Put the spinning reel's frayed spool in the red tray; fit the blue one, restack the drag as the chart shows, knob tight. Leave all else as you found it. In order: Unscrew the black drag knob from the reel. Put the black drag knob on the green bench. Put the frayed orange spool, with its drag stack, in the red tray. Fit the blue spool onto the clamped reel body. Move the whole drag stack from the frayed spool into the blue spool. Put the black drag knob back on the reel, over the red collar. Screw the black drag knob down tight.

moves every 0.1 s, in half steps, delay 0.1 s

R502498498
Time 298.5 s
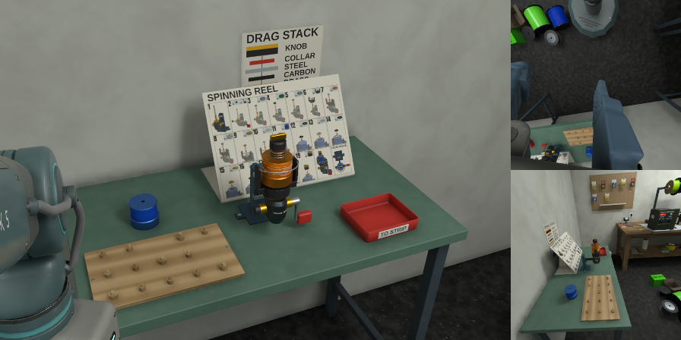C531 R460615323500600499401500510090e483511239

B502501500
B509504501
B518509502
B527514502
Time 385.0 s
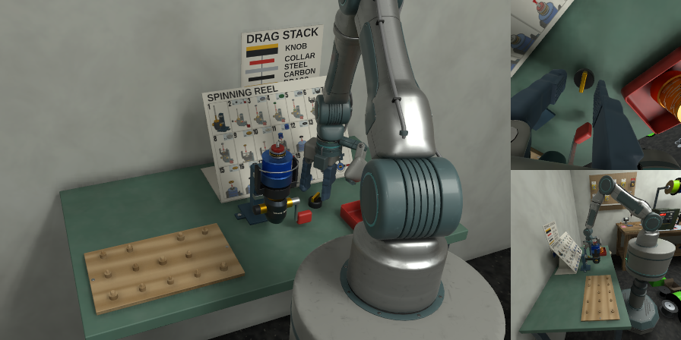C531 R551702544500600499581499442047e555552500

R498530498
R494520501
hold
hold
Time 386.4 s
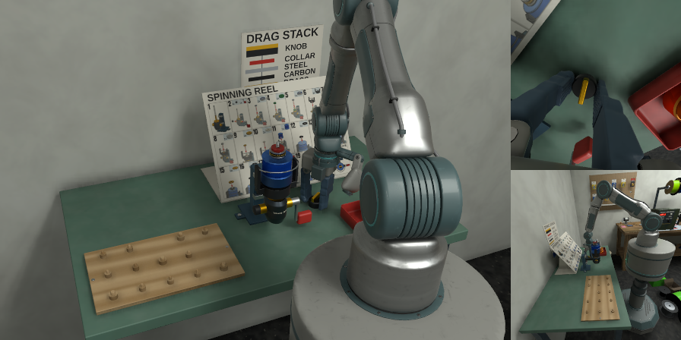C531 R550706545500600500581500442037e554555503

R502456498
R502456500
R502474498
R500492498
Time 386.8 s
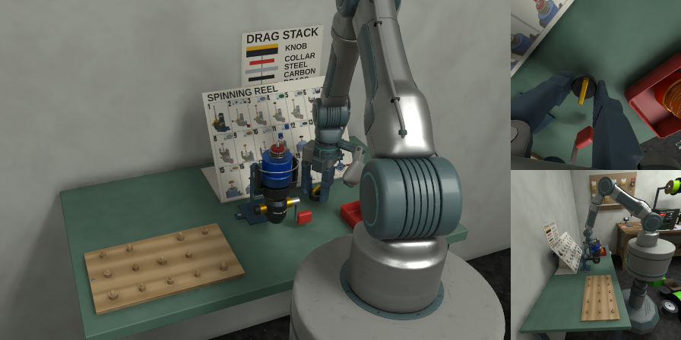C531 R551699545500600500581500442037e554550499

hold
hold
R499462494
R496424491
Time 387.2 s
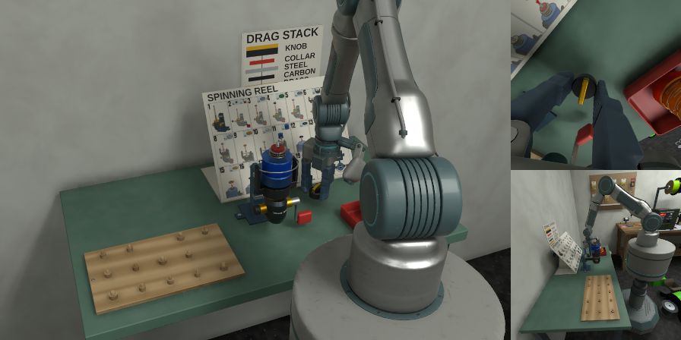C531 R550699545500600500581500442037e554550499

R488388484500496502500
R483376477500494500500
R480368474498492500500
R480366474498494500500
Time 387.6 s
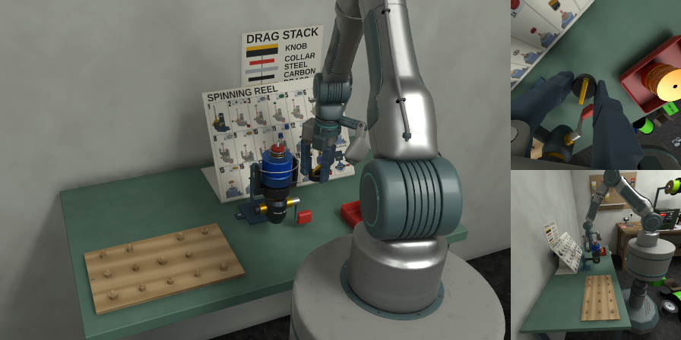C531 R548677542500600501583500444037e554533483

R480366474498494500500
R478364474498492500500
R475366471498492500500
R469372464498490500500
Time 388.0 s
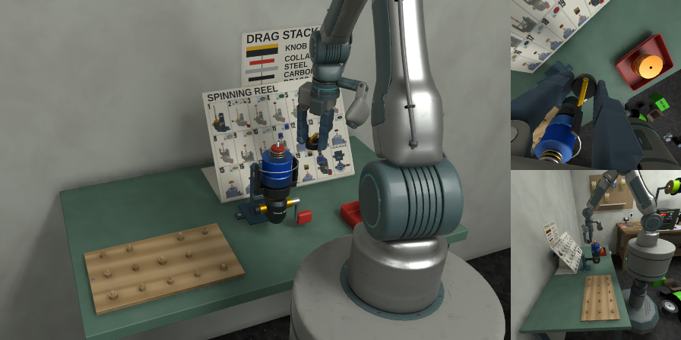C531 R544651537500600501586500449037e554521464

R453394445500484500500
R436422424500478500500
R420456407498472500500
R417486406498472500500
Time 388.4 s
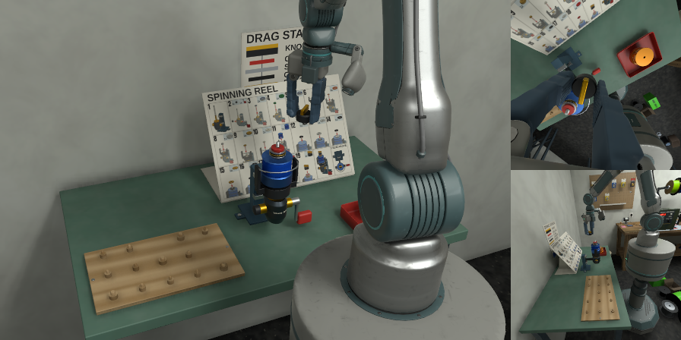C531 R535633528500600501590500457037e554515450

R436520426498478500500
R461540453498486502500
R483532479
R496512493
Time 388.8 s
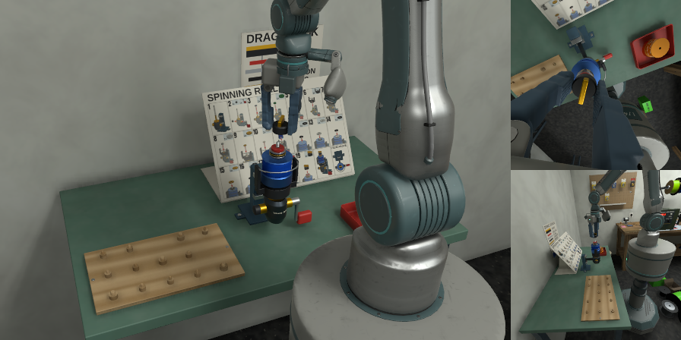C531 R522636513500600501596500472037e551513443

hold
hold
hold
R502508498
